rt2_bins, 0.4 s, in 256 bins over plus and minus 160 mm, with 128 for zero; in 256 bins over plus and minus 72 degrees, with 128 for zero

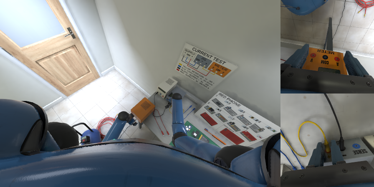R 529 -267 45, 17 -14 -97, 63 78 0, 23. L 330 108 64, 20 -16 -97, 62 78 0, 94. Base. Camera 99 7 906, 52 6 -85, 12 -99 0

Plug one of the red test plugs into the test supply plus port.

0 128 128 128 128 128 128 178 128 128 128 128 128 128 0 128 128 128
